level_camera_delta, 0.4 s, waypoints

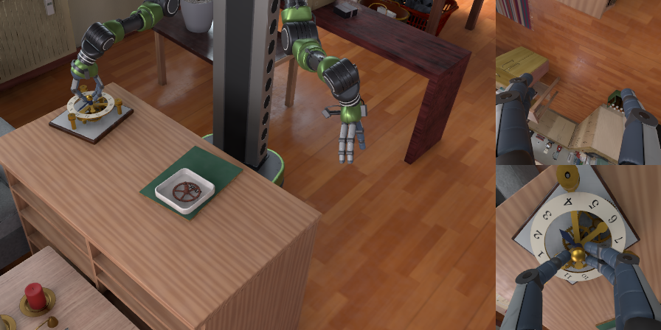R -514 1173 1645, 1 100 1, 91 -1 42, 20, tips 0 -20 146, 12 17 147, -12 17 147. L 349 1016 1205, 15 88 -45, 49 33 81, 126, tips 0 75 145, 12 -74 147, -12 -74 147. Base. Camera 2073, 3 67 74, 100 -4 0

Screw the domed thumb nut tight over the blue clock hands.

R498499499499462501480t500512496i500489497m500491497 L500500500 B500500500
